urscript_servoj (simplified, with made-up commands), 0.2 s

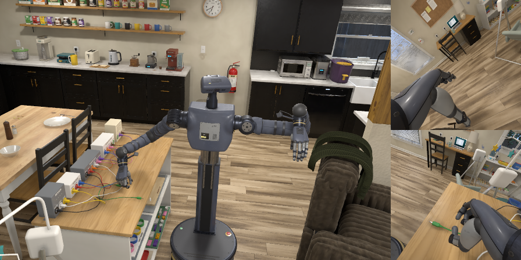R joints -38 35 43 109 80 -65 -17, 312 -463 83, 1 36 -93, 100 -2 0, 8, tips 17 30 106, 18 63 108, 7 43 74, -10 41 66, -21 39 60. L joints 8 88 34 111 90 -95 20, 411 452 472, 0 0 -100, -100 0 0, 96, tips 15 12 123, 21 -106 124, 4 -106 125, -13 -107 122, -28 -104 102. Torso joints 803. Base. Camera 1807 92 1198, -90 -10 -42, -12 99 4
right: servoj([-0.6712, 0.6135, 0.7532, 1.9103, 1.3946, -1.1349, -0.3025])
right: rq_move(234)
right: set_thumb([0.017, 0.030, 0.106])
right: set_index([0.018, 0.063, 0.108])
right: set_middle([0.007, 0.043, 0.074])
right: set_ring([-0.010, 0.041, 0.066])
right: set_little([-0.021, 0.039, 0.060])
left: servoj([0.1404, 1.5389, 0.5944, 1.9415, 1.5770, -1.6638, 0.3540])
left: rq_move(0)
left: set_thumb([0.015, 0.012, 0.123])
left: set_index([0.021, -0.106, 0.124])
left: set_middle([0.004, -0.106, 0.125])
left: set_ring([-0.013, -0.107, 0.122])
left: set_little([-0.028, -0.104, 0.102])
set_torso([0.803])
set_base([0.000, 0.000, 0.0000])

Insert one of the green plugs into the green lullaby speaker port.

right: servoj([-0.6678, 0.6099, 0.7438, 1.9082, 1.3885, -1.1292, -0.3041])
right: set_thumb([0.017, 0.030, 0.107])
right: set_little([-0.022, 0.039, 0.060])
left: servoj([0.1400, 1.5396, 0.5939, 1.9410, 1.5775, -1.6628, 0.3539])
set_base([0.000, 0.000, -0.0004])
